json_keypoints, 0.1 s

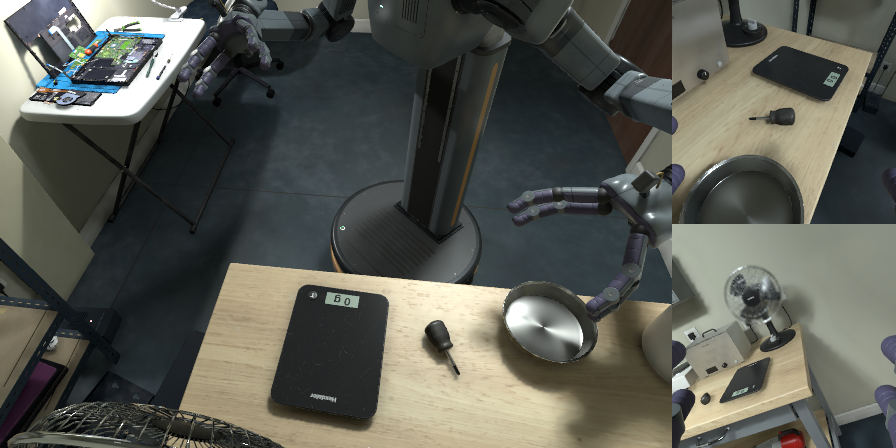R 536 -85 1121, 65 76 -7, 68 -62 -40, 151, tips 22 -87 176, 22 87 176, -22 87 176, -22 -87 176. L 354 597 1041, 81 -28 -51, -31 -95 2, 151, tips 22 96 170, 22 -92 171, -22 -92 171, -22 92 171. Camera 832 707 1586, -37 -53 -77, -79 61 -3
{"right": {"points": [457.5, -175.8, 1129.6, 477.7, -32.1, 1155.6, 593.4, -138.0, 1086.8], "thumb": [22.1, -87.4, 176.0], "index": [22.1, 87.2, 176.1], "middle": [-22.1, 87.2, 176.1], "ring": [-22.1, -87.2, 176.1]}, "left": {"points": [256.1, 630.0, 1102.9, 327.3, 515.4, 1043.4, 380.1, 678.3, 1039.3], "thumb": [22.1, 95.5, 169.5], "index": [22.1, -92.1, 171.4], "middle": [-22.1, -92.1, 171.4], "ring": [-22.1, 92.0, 171.4]}}

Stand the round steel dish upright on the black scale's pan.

{"right": {"points": [457.4, -175.8, 1129.6, 477.6, -32.1, 1155.6, 593.3, -138.1, 1086.8]}, "left": {"points": [261.8, 633.4, 1101.1, 335.2, 527.8, 1029.0, 371.5, 695.1, 1024.3], "thumb": [22.1, 100.4, 167.3], "index": [22.1, -100.2, 167.6], "middle": [-22.1, -100.2, 167.6], "ring": [-22.1, 100.2, 167.7]}}
